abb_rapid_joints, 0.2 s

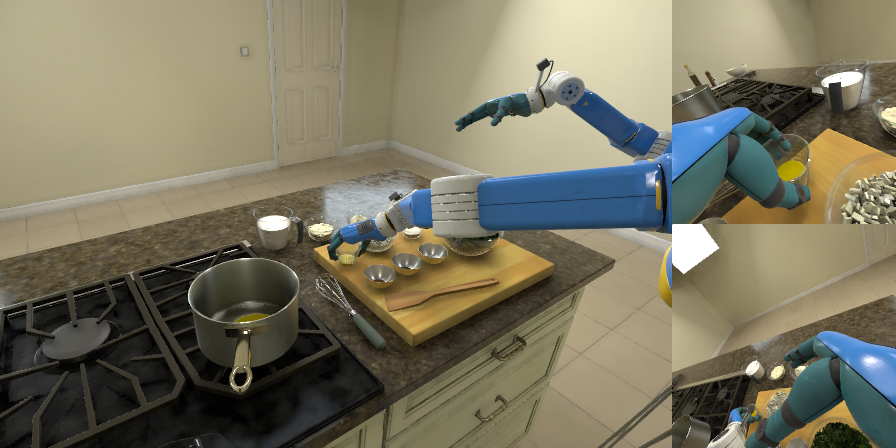R joints 35 55 -15 115 -114 58 -85, 608 -128 377, 16 91 -38, 93 -27 -26, 96, tips 15 -12 123, 21 106 124, 4 106 125. L joints 68 32 -88 64 -151 70 -41, 747 186 60, 42 -8 -90, -47 -87 -14, 48, tips 16 -12 125, 21 -76 125, 4 -75 125. Torso joints 785. Camera 118 851 618, 63 -63 -46, -70 -72 2
T_ROB_R: MoveAbsJ [34.9,54.6,-14.9,115.2,-114.0,57.8,-85.0], vmax, fine, tool0;
T_ROB_R: g_MoveTo 96.0;
T_ROB_R: Set_thumb [15.0,-12.0,123.1];
T_ROB_R: Set_index [21.2,105.6,124.3];
T_ROB_R: Set_middle [4.0,106.3,125.3];
T_ROB_L: MoveAbsJ [68.1,32.2,-88.2,64.3,-150.8,69.5,-41.4], vmax, fine, tool0;
T_ROB_L: g_MoveTo 48.4;
T_ROB_L: Set_thumb [15.5,-12.3,124.5];
T_ROB_L: Set_index [21.0,-76.5,125.4];
T_ROB_L: Set_middle [3.5,-74.8,124.6];
Set_torso [785.4];

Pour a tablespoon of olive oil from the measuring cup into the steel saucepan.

T_ROB_L: g_MoveTo 33.7;
T_ROB_L: Set_thumb [16.4,-23.2,123.5];
T_ROB_L: Set_index [20.8,-71.0,125.1];
T_ROB_L: Set_middle [3.7,-71.9,123.8];
